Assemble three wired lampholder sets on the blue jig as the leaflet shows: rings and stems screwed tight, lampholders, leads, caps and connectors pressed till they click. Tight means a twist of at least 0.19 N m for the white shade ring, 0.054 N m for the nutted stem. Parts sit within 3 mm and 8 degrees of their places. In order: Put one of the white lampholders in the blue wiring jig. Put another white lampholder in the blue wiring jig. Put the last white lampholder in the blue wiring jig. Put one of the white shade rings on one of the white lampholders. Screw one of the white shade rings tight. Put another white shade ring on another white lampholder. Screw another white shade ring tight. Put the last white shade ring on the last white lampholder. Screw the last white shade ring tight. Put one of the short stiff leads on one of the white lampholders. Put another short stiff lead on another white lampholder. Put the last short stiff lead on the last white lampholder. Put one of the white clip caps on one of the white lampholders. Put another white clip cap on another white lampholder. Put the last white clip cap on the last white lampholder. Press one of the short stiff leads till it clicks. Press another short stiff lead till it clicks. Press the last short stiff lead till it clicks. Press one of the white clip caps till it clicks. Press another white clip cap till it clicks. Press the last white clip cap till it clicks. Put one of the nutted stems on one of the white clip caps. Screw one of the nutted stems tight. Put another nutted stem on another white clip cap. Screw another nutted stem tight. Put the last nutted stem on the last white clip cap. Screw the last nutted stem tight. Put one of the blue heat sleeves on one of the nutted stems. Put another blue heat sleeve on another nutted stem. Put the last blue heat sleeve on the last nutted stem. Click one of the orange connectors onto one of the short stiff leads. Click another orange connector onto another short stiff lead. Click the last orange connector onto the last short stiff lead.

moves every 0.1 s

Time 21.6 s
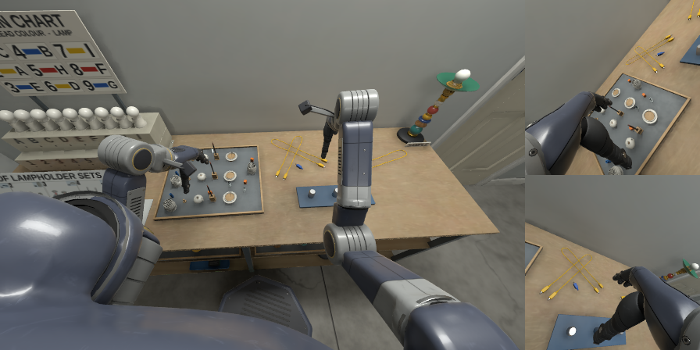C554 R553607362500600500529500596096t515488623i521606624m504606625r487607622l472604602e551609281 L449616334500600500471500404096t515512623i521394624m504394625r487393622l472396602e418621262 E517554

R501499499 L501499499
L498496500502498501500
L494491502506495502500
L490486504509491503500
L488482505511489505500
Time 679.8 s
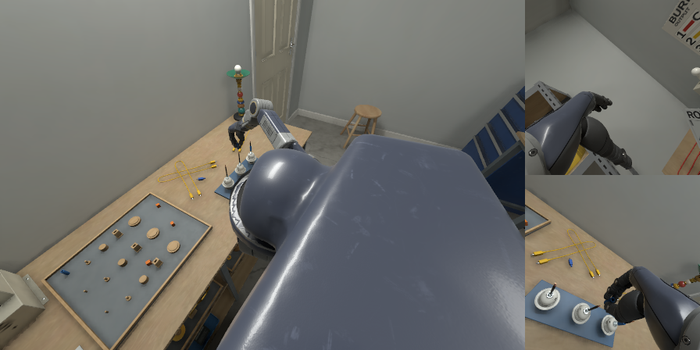C546 R471628421497600502417496556002t515537624i524553625m506555626r490542559l478541553e534595343 L378580152445562444558577528096t515512623i521394624m504394625r487393622l472396602e462626152 E430546

R502504495498500501500
R503510492497500501500
R502513493497501500500
R501513497
R500513499500500500500
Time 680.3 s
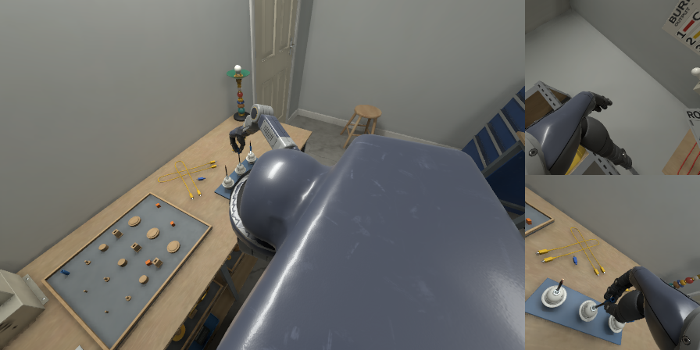C546 R472634419497600498418498557002t515537624i524553625m506555626r490542559l478541553e534598342 L378580152445562444558577528096t515512623i521394624m504394625r487393622l472396602e462626152 E430546

R500515499
R500518499
R500521499
R500521499e498505497
R500519499
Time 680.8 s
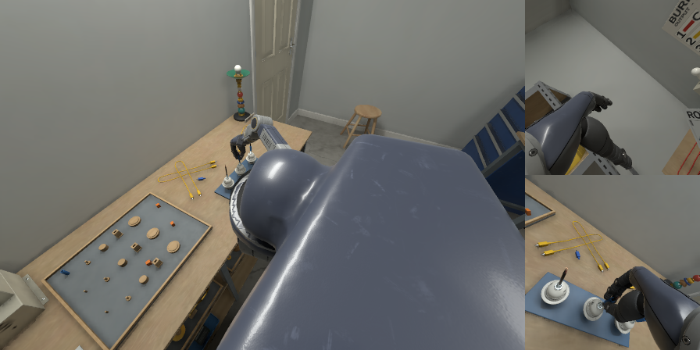C546 R472645419497600499417498556002t515537624i524553625m506555626r490542559l478541553e532601340 L378580152445562444558577528096t515512623i521394624m504394625r487393622l472396602e462626152 E430546

R500511499
hold
hold
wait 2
Rt500504499i500499500m500497499
Rt500501500m500499500
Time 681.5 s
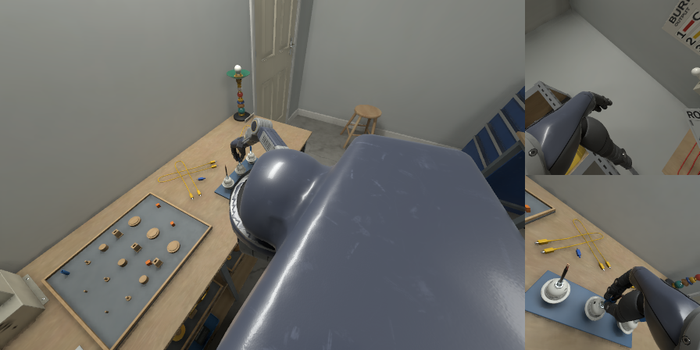C546 R472647420496600499417498556002t515537624i524553625m506555626r490542559l478541553e532602339 L378580152445562444558577528096t515512623i521394624m504394625r487393622l472396602e462626152 E430546

Rt500499500i500501500m500501500
Rt500498500i500502500m500502500
Rt500497500i500504500m500503500
Rt500496500i500505500m500504500
Rt500492500i500511500m500510499r500500502l500499502
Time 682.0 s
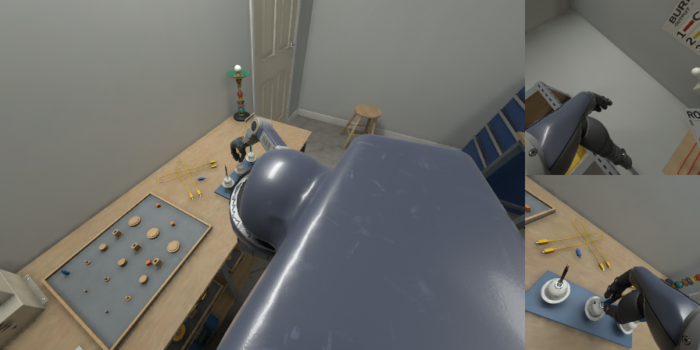C546 R472647420496600499417498556009t515534625i524557625m506559626r490542559l478541553e532602339 L378580152445562444558577528096t515512623i521394624m504394625r487393622l472396602e462626152 E430546

Rm500508499l500498503
Rr500497504l500499502
Rr500498504l500500502
Rl501500502
Rr500500502
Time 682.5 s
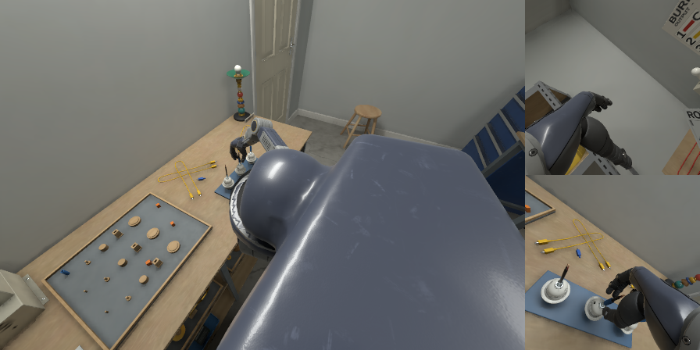C546 R472647420496600499417498556024t515527625i524566625m506566625r490540564l478540557e532602339 L378580152445562444558577528096t515512623i521394624m504394625r487393622l472396602e462626152 E430546

Rr500500502l500500502
Rr500500502l500500502
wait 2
R501497499
R501487499
R501475499
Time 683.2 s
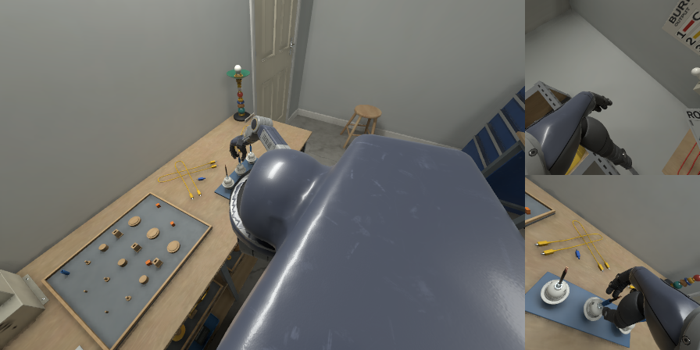C546 R472643420496600499417498556024t515527625i524566625m506566625r490540566l478539559e532601340 L378580152445562444558577528096t515512623i521394624m504394625r487393622l472396602e462626152 E430546

R501468498
R500466498
R500471499
R501478499
R500488499
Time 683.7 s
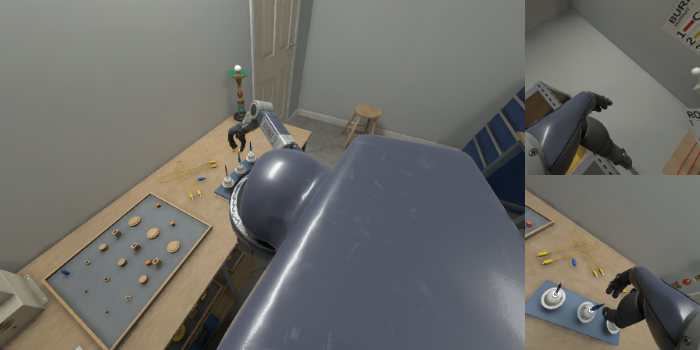C546 R472629419496600499417498556024t515527625i524566625m506566625r490540566l478539559e534597342 L378580152445562444558577528096t515512623i521394624m504394625r487393622l472396602e462626152 E430546

R501495499
Re502497501
hold
hold
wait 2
B500500503
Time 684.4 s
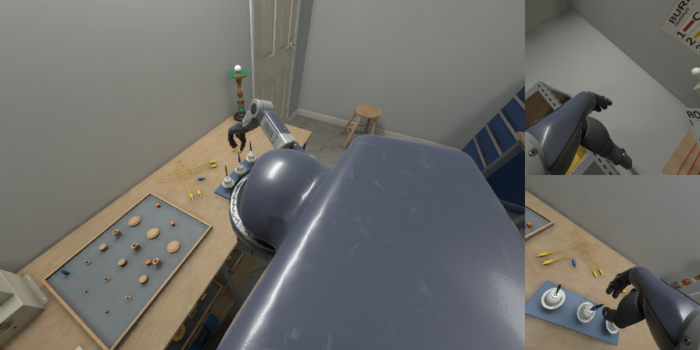C546 R472629419496600499417498556024t515527625i524566625m506566625r490540566l478539559e534596343 L378581152445562444558577528096t515512623i521394624m504394625r487393622l472396602e462626152 E430546

B500500513
R500499499 B500500528
B501501542
B501501553
B501501562
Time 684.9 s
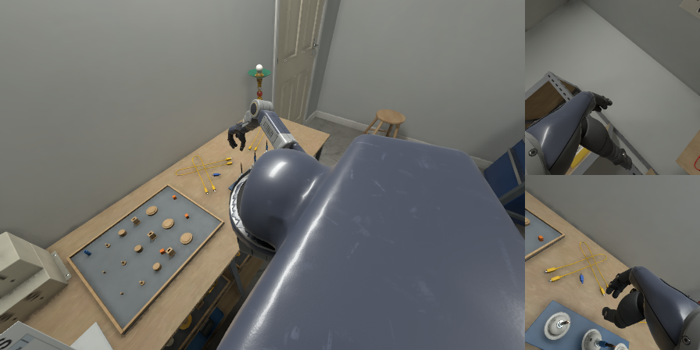C546 R472629419496600499417498556024t515527625i524566625m506566625r490540566l478539559e534596343 L378580152445562444558577528096t515512623i521394624m504394625r487393622l472396602e462626152 E430546

B501501569
B501501572
B500501572
B500501568
B501501562
